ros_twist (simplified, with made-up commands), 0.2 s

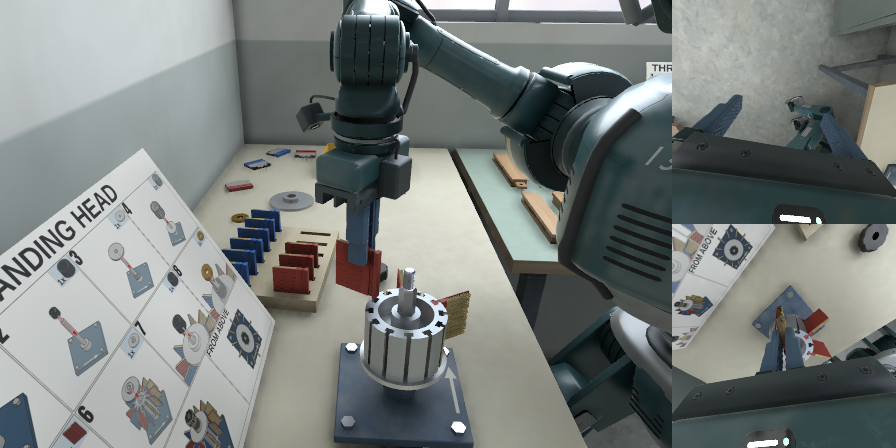R 388 -24 183, 0 -1 -100, -65 -76 0, 6. L -4 561 175, -1 0 -100, 84 -54 -1, 110. Base. Camera 472 428 449, -11 -88 -45, -99 12 0

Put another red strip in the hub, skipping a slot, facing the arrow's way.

right_twist: {linear: {x: -0.003, y: 0.004, z: -0.024}, angular: {x: 0.00, y: 0.00, z: 0.00}}
right_gripper: {position: 0.000}
left_twist: {linear: {x: 0.000, y: 0.000, z: 0.000}, angular: {x: 0.00, y: 0.00, z: 0.00}}
left_gripper: {position: 0.110}
cmd_vel: {linear: {x: 0.000, y: 0.000}, angular: {z: 0.00}}
